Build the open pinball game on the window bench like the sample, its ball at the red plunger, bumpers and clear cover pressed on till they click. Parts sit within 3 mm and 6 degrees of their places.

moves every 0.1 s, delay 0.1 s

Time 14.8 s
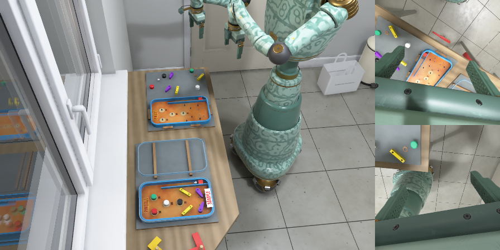C548 R514795695500600500460500592110e577760722 L555770620499600500541500409110e595729560

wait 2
R498499502502497501500
R494499504504494504500
R490499506507490506500
R486498508510485508500 L501499500
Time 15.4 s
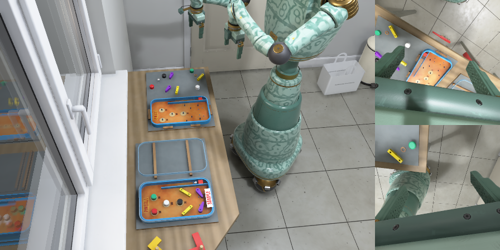C548 R512795696497600503456496590110e577760722 L555770620499600500541500409110e595729560

R481495510513481510500
R476492511515477511500e495495508
R472489510519472513500e494494509
R469485509522468514500e495494509
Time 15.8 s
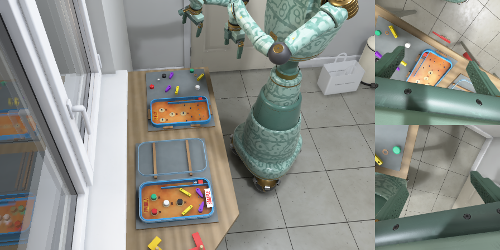C548 R504793699481596518436474572110e575759724 L555770620499600500541500409110e595729560

R466480504526465515500e494493509
R464475498529462515500e493492510
R464471491533459515500e493492511
R466468482537456516500e494491512
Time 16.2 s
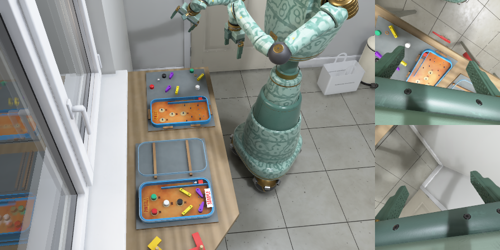C548 R490785701448579534421441516110e573755728 L555770620499600500541500409110e595729560

R471466471541454516500
R478467460545452517500
R487470453548452518500
R496475449550453520500
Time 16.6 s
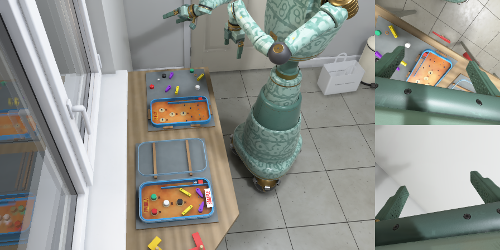C548 R477771690413543523454443432110e570751733 L555770620499600500541500409110e595729560

R504480448551455522500
R510487450548457523500
R515494454543458521500
R521502458538459517500
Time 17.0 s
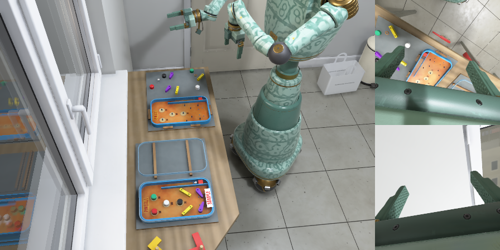C548 R477762668403512480521506403110e567745741 L555770620499600500541500409110e595729560

R527510464534460515500
R534518472533461513500
R539524482533461511500
R540526493532462511500
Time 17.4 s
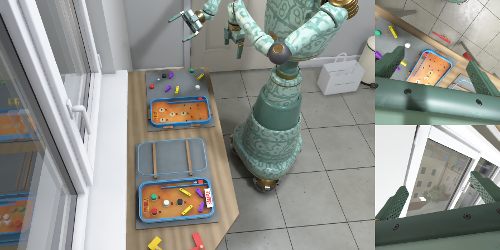C548 R489767652426515434560560447110e563734748 L555770620499600500541500409110e595729560

R538525505532462513500
R534520515532462515500
R527514524531463517500e495472512
R521511532530464518500e495471511
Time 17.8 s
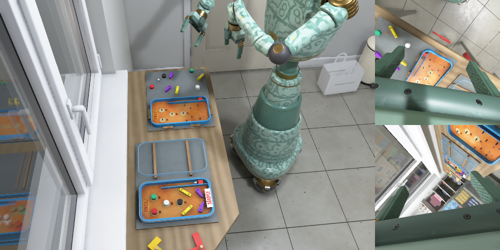C548 R505777653464542417556581516110e560723754 L555770620499600500541500409110e595729560

R516509541530466517500
R511509549530469515500
R507507555529471513500
R504505558528473510500e503477509
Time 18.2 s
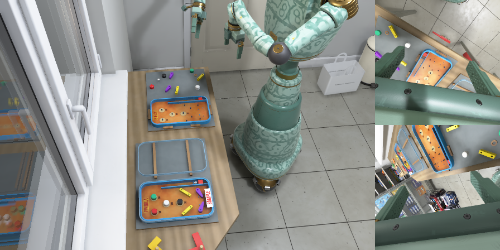C548 R512782673490574434508567574110e560709760 L555770620499600500541500409110e595729560

R502502559527476508500e503477508
R501499559525479507500
R501497557523482505500
R500494553521484503500
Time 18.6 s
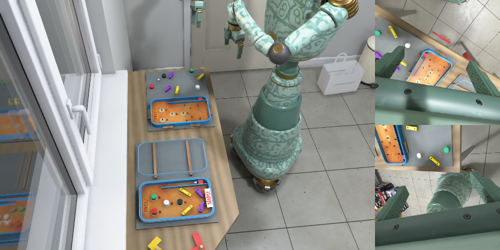C548 R513783695498592461476538590110e562702763 L555770620499600500541500409110e595729560

R499493548518486502500
R499492541516489501500
R499492535514491501500
R500493528511493501500
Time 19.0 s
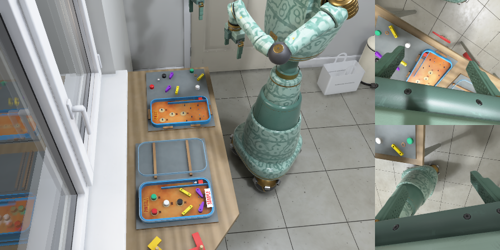C548 R513781716500599487457512589110e565698766 L555770620499600500541500409110e595729560

R501494521508495500500
R501496513505497500500
R500498507503499500500
hold
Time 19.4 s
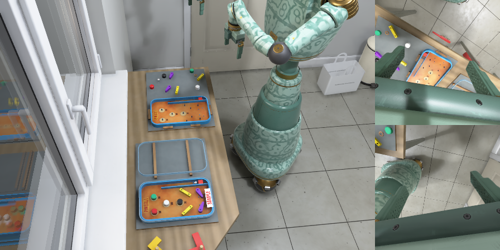C548 R513778726500600499449501586110e567696767 L555770620499600500541500409110e595729560

hold
hold
R500500499500500500460 L495500485500507500474
R500500499499500500460 L490500469500515499500
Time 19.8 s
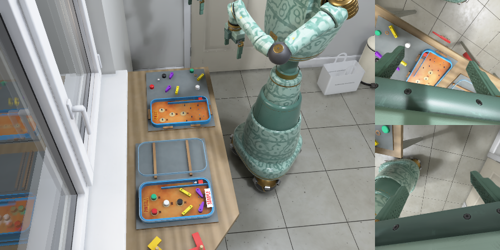C548 R513778727500600500449500586110e567696767 L555770619499600500540500408105e595729560

R500499499499500500460 L486501456501523499500
R501499500500500500471 L483501450501528500500e516508482
L482501448500532500500e516509485
L483501448499534500500e513507488
